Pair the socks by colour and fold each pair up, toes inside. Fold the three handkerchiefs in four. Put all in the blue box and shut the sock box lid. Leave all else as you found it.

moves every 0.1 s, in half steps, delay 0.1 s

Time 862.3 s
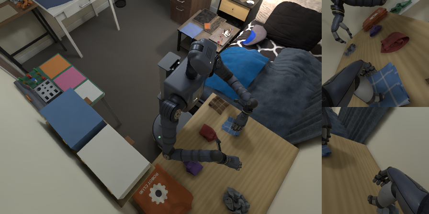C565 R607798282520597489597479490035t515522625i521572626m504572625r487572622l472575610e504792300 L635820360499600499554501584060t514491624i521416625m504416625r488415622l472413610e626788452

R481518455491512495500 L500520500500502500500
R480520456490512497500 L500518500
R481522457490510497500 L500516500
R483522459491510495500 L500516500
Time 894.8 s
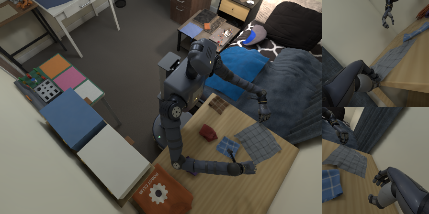C565 R627793279521598504596479516034t515522624i521572625m504571625r487573621l473575610e520775283 L693829371505582443502557582000t514459625i522448626m504451625r488453622l473451610e626787453

Lt505465481i497522490m501509495
Lt506467482
Lt505468483
R500500503 L500498500
R499500510 L499492502502498501500
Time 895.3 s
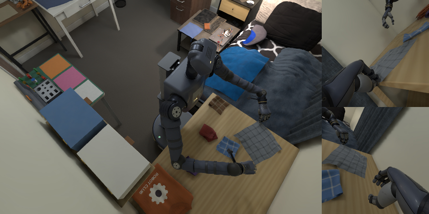C565 R627793279521598504596479516034t515522624i521572625m504571625r487573621l473575610e520775283 L693829371505582443502557582000t514455624i522449626m505451625r488453622l473451610e626787453

R501502517 L496486505506498502500
R502502523498502499500 L495482506506498502500
R501500527500504497500 L495480506506496502500
R501502527 L493480508507496504500e502486531
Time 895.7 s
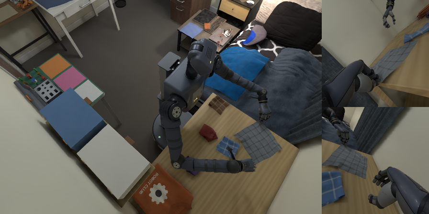C565 R628793283521598503596479515034t515522624i521572625m504571625r487573621l473575610e520776284 L692826372504584446499554584000t514454624i522449626m505451625r488453622l473451610e626786456

R501504530500504500500 L491476508509496502500
R500504534500504500500 L488476508510496503500
R498504536501504498500t500501500r500498500l500498500 L487476510509494505500
R497504534501504498500t500507499i500496500m500499500 L487474512507494504500
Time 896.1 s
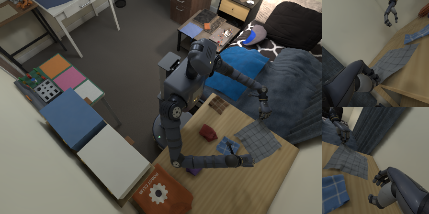C565 R628794291522597503597478512034t515523624i521572625m504571625r487572621l473574610e519779286 L690821374504588453494547588000t514454624i522449626m505451625r488453622l473451610e627783465

R496504536500504497500t500501500i500499500m500500501 L481474516509494502500
R494504537500504497500t501508499i500495499m500498500 L479474519509492502500
R493506539500504500500t500497501i500501500m500499500 L475474520507492501500
R490506539500504500500 L473474522507492501500
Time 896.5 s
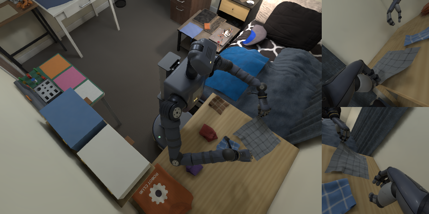C565 R627795298524597502597476509026t516528623i521568625m504570625r487571621l473573610e518782289 L686816378505591458489542590000t514454624i522449626m505451625r488453622l473451610e626779472

R489506541501504498500 L470474522509492502500
R490506539500504497500 L469474524509490502500
R490508539500504497500 L469476524509490502500
R490506539501504498500 L469478524509492502500
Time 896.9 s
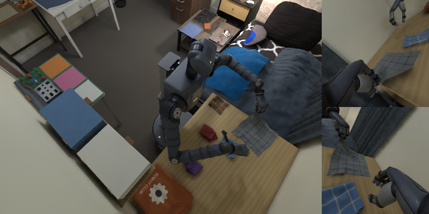C565 R624796308525597501597475506032t515524624i521571625m504570625r487571621l473573610e516786293 L678810384507594465481535592000t514454624i522449626m505451625r488453622l473451610e624770485

R492508540500504500500t500502500r500499500l500499500 L472478521509492502500
R493508539498506499500t500506499i500498500m500499500 L476478516507492501500
R493508539t500501500i500500501m499500500 L477480515507494501500
R493506539501504498500i500499500 L478480513507494501500
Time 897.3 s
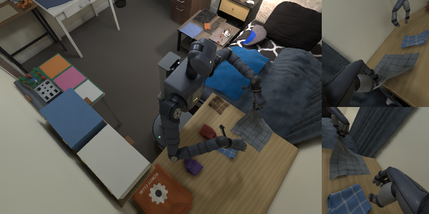C565 R623798315526597500596474502028t515527624i521570625m504570625r487570621l473572610e516789297 L673806388508595471476530592000t514454624i522449626m505451625r488453622l473451610e623764490

R494508537500506500500t500497500 L478482510506494502500
R496508536500506500500 L481484507506494502500
R495506533500504500500t500499500m501499500 L482486506506494502500
R497506531501504498500 L483486504506494502500
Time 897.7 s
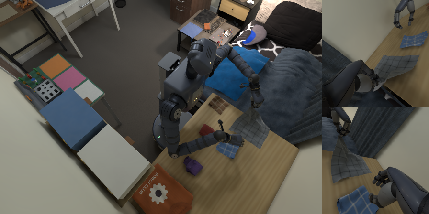C565 R622800323526596500596474499030t515524624i521569625m503570625r487570621l473572610e516793303 L669802390508597476472526592000t514454624i522449626m505451625r488453622l473451610e623759494

R496506529500504497500 L485488505506496502500
R498506524498504499500 L486490504504496501500
R498506524 L487492502503496500500
R497504521500502500500 L490494502504496501500
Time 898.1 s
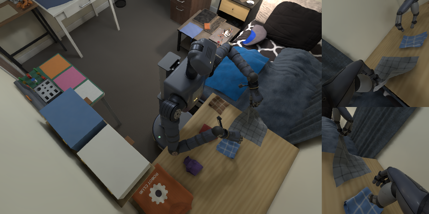C565 R621801329528596499596472496030t515524624i521569625m504569625r487570621l473572610e516796308 L666800391508598479468522592000t514454624i522449626m505451625r488453622l473451610e623756496

R498502514 L493494502
hold
hold
hold
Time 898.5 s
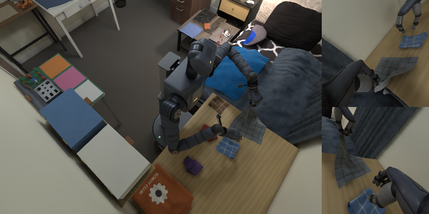C565 R621801332528596498596472495030t515524624i521569625m504569625r487570621l473572610e516797310 L665799391507598481467520592000t514454624i522449626m505451625r488453622l473451610e623756496

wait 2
R499502507500502500500 L498498499
R500502516501502498500 L497496497
R499502523501502498500 L496496499
R499502526503504497500 L496496499502500501500
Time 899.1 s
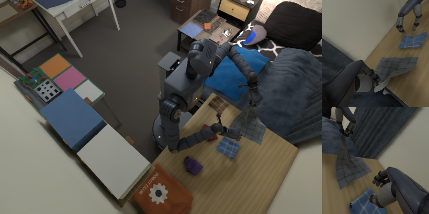C565 R621802335528596499596472494030t515524624i521569625m504569625r487570621l473572610e516798312 L664798391507598481467520592000t514454624i522449626m505451625r488453622l473451610e623756496

R501504527503504497500 L494494498
R501506530501504498500 L495492496
R501508533503504497500 L494492495
R501510533503504497500 L494492495503500500500
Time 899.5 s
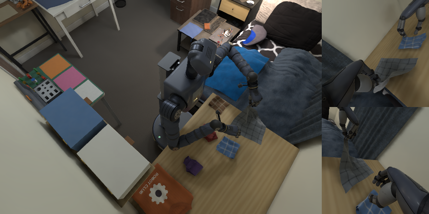C565 R621803340530595499595470491030t515524624i521569625m504569625r487570621l473572610e516800317 L663797391507598482467520592000t514454624i522449626m505451625r488453622l473451610e623755496

R500512534503504497500 L491490495
R501514533503504497500 L490488494
R500516531503504497500e494504513 L489488491502500501500
R501516530502504494500e497500500 L489488491
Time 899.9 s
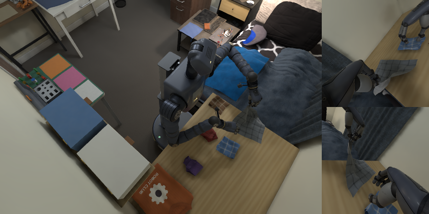C565 R621806348532595500594468487030t515524624i521569625m504569625r487570621l473572610e515802324 L661795389507598483467518592000t514454624i522449626m505451625r488453622l473451610e624755495

R502518528502506494500e495502509 L489488491502500501500
R501518527503506497500e493506523 L489488491
R502520525504504495500 L488486490503500500500
R502522525502504494500 L488486490
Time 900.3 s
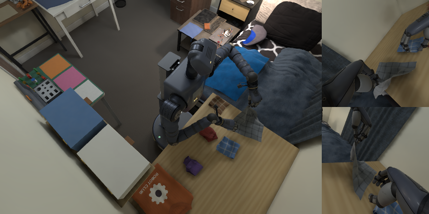C565 R622810355536593501592465482030t515524624i521569625m504569625r487570621l473572610e513804328 L659792387506599485466516593000t514454624i522449626m505451625r488453622l473451610e626756493

R502524523502504494500 L488486487502500501500
R501526520504504493500 L486486485502500501500
R501528517502504494500 L488486487
R501526517502504494500 L486486488502500501500
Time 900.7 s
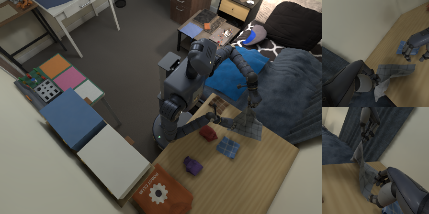C565 R623815359540592502590461479030t515524624i521569625m504569625r487570621l473572610e511805332 L656789384506599486466515593000t514454624i522449626m505451625r488453622l473451610e627758491

R501524514502504494500 L486486488502500501500
R501524511501504496500 L489488488
R502520507501504496500 L491490489503500500500
R502516507 L494492492
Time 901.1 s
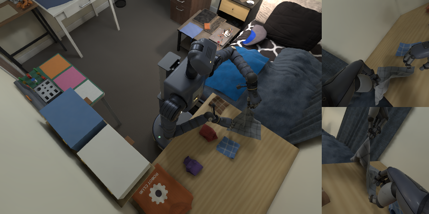C565 R623821362544590502587458475030t515524624i521569625m504569625r487570621l473572610e507805338 L653786382505599487466514593000t514454624i522449626m505451625r488453622l473451610e630760487

L495496496
R499502502
hold
hold
hold
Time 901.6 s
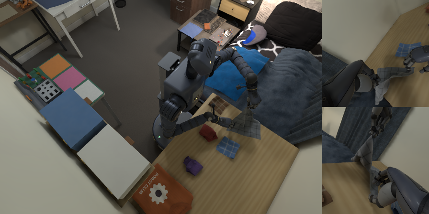C565 R623822362544590502587458475030t515524624i521569625m504569625r487570621l473572610e507806339 L653786381505599488466514593000t514454624i522449626m505451625r488453622l473451610e630760487

hold
R511514499504490498500
R524526500508480497500
R528528495510478495500
R525522492510478495500
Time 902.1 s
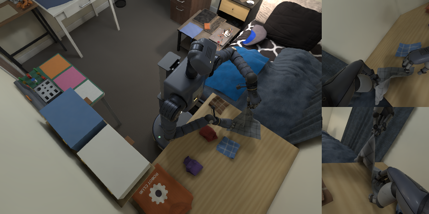C565 R627826363545589511589457483030t515524624i521569625m504569625r487570621l473572610e509804331 L653786381505599488466514593000t514454624i522449626m505451625r488453622l473451610e630760487

R522514490507486498500
R518504489
R516502487
R517502486
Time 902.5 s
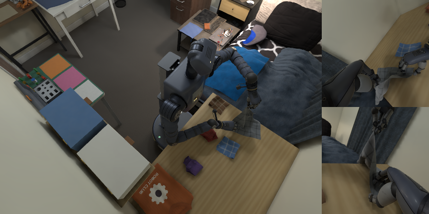C565 R631828360545588516589457488029t516525624i521569625m504569625r487570621l473572610e513803325 L653786381505599488466514593000t514454624i522449626m505451625r488453622l473451610e630760487

R513502485
R507502482
R501502480e501494480
R500502482t498498501e499494480
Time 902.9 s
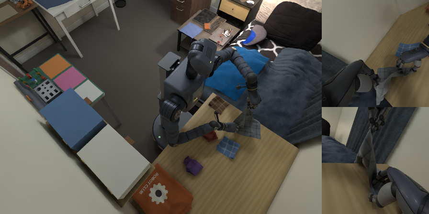C565 R633828357545588516589457487028t516526624i521569625m504569625r487570621l473572610e515802323 L653786381505599488466514593000t514454624i522449626m505451625r488453622l473451610e630760487

R500500484e498496487
R499500489t498497501e497498492
R498500493e497500495
R500502497t497497500e498500499
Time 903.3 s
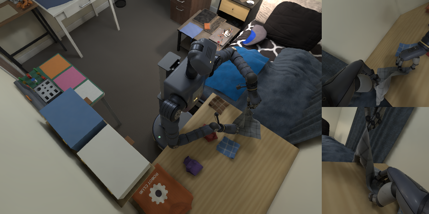C565 R633827355545588516589457487028t516526625i521569625m504569625r487570621l473572610e515801320 L653786381505599488466514593000t514454624i522449626m505451625r488453622l473451610e630760487

Rt497496500
hold
hold
R504504498495502512500t498498500i500499500m500499500r500499500l500499500
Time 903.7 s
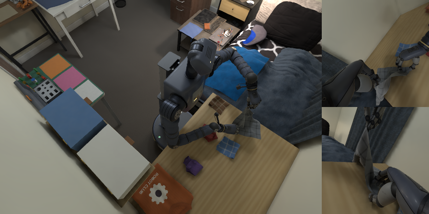C565 R633827354545588516589456487029t515525624i521569625m504569625r487570621l473572610e515801320 L653786381505599488466514593000t514454624i522449626m505451625r488453622l473451610e630760487

R507506498493504523500t500505499i500498500r500495500l500494500
R507508501491506529500t501516496i500492498m500496499
R506508502491504529500t503527491i499487496m500493498r500496500
R506502502490502523500t503528488i499485495m500492497r500497500l500498500
